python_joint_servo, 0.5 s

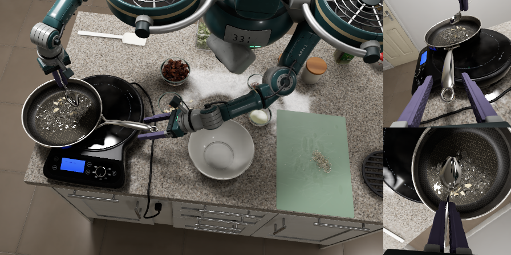R joints 76 97 -84 79 -93 82 -60, 218 -554 185, -1 -10 -100, 68 -73 7, 6. L joints 57 -15 -79 48 -84 33 -65, 335 -268 157, 2 -86 -50, -98 9 -20, 56. Torso joints 724. Camera 790 -113 1159, -43 -1 -90, -11 99 4
right.servo_j([1.327, 1.688, -1.458, 1.378, -1.615, 1.426, -1.043])
right.gripper.move(0.006)
left.servo_j([0.991, -0.266, -1.375, 0.839, -1.460, 0.583, -1.135])
left.gripper.move(0.056)
torso.move(0.724)

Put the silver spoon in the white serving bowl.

right.servo_j([1.330, 1.771, -1.432, 1.573, -1.607, 1.459, -0.902])
right.gripper.move(0.000)
left.servo_j([1.016, -0.189, -1.403, 0.965, -1.494, 0.575, -1.035])
